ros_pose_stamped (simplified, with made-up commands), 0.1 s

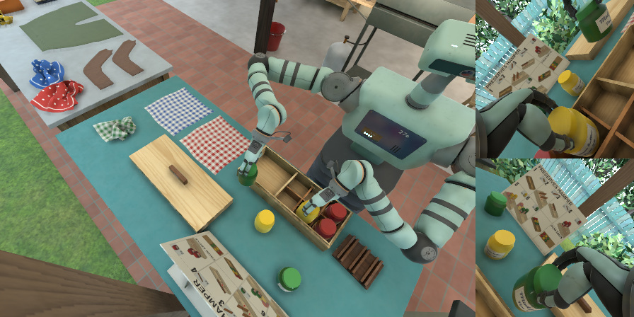R 479 -289 968, 5 1 -100, 99 9 5, 48, tips 13 9 104, 18 70 106, 4 71 105. L 412 -45 900, 7 -2 -100, -97 21 -7, 48, tips 12 -5 105, 18 -66 105, 4 -67 106. Base. Camera 843 -75 1646, -44 -33 -83, -68 73 7
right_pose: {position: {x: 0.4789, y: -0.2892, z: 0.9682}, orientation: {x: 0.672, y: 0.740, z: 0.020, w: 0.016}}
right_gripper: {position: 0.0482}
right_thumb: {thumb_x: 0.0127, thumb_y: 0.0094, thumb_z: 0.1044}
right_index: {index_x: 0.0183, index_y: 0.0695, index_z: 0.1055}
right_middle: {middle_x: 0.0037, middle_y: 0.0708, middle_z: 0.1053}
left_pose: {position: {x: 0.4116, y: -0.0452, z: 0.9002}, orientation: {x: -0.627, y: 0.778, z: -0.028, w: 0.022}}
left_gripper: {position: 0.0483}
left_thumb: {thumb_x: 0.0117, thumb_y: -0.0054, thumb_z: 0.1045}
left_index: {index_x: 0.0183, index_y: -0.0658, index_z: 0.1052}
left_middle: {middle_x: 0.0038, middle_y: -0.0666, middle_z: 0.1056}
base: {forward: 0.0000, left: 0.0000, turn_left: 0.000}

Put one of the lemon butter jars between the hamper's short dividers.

right_pose: {position: {x: 0.4786, y: -0.2889, z: 0.9696}, orientation: {x: 0.672, y: 0.740, z: 0.020, w: 0.017}}
right_gripper: {position: 0.0334}
right_thumb: {thumb_x: 0.0168, thumb_y: 0.0496, thumb_z: 0.0913}
right_index: {index_x: 0.0169, index_y: 0.0420, index_z: 0.0994}
right_middle: {middle_x: 0.0048, middle_y: 0.0561, middle_z: 0.1020}
left_pose: {position: {x: 0.4112, y: -0.0457, z: 0.8968}, orientation: {x: -0.627, y: 0.778, z: -0.028, w: 0.022}}
left_gripper: {position: 0.0334}
left_thumb: {thumb_x: 0.0157, thumb_y: -0.0454, thumb_z: 0.0946}
left_index: {index_x: 0.0165, index_y: -0.0399, index_z: 0.0981}
left_middle: {middle_x: 0.0044, middle_y: -0.0514, middle_z: 0.1015}
